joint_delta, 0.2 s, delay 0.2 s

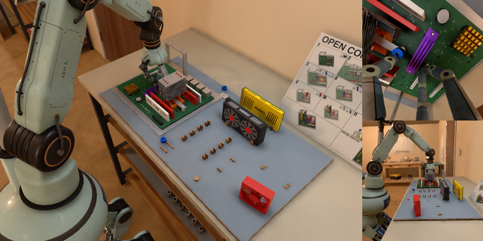R joints -23 20 103 -8 48 -63, 428 181 52, 1 -3 -100, -1 100 -3, 36, tips 0 -64 147, 6 3 145, -7 3 145. Torso joints 208. Base. Camera -37 -581 726, 42 56 -71, 78 -63 -4

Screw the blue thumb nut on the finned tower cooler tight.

R488480539496487522491t500496499i497499499m502500499 B500500500
